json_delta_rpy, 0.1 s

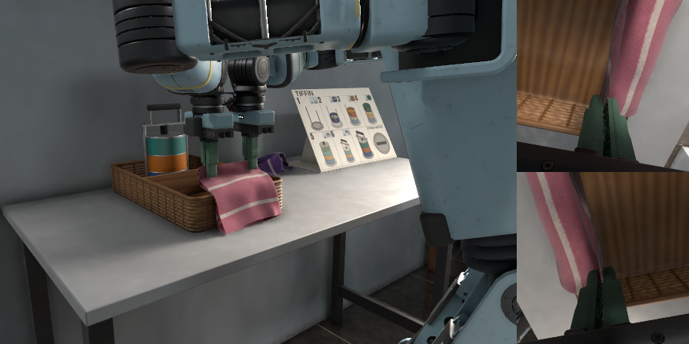R 423 27 116, 0 -2 -100, 94 -34 1, 3. L 460 133 116, -1 1 -100, -94 35 1, 3. Base. Camera -42 820 304, 48 -85 -22, -87 -49 0

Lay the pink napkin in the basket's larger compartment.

{"right": {"position": {"x": 18.1, "y": -7.0, "z": -8.1}, "grip": 0.06}, "left": {"position": {"x": 18.3, "y": -6.7, "z": -7.8}, "grip": 0.05}}
